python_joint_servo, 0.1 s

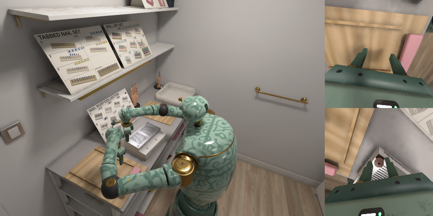R joints 97 0 -74 64 121 -127 64, 573 25 112, 0 0 -100, 68 -73 0, 36. L joints 97 45 -78 105 128 -121 3, 517 211 106, 1 0 -100, -99 13 0, 64. Torso joints 221. Base. Camera 12 754 971, 33 -77 -55, -90 -43 7
right.servo_j([1.688, -0.003, -1.290, 1.122, 2.120, -2.212, 1.119])
right.gripper.move(0.036)
left.servo_j([1.689, 0.781, -1.367, 1.825, 2.239, -2.112, 0.052])
left.gripper.move(0.064)
torso.move(0.221)
base.move(0.000, 0.000, 0.000)

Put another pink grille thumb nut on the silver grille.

right.servo_j([1.707, -0.003, -1.291, 1.121, 2.145, -2.223, 1.130])
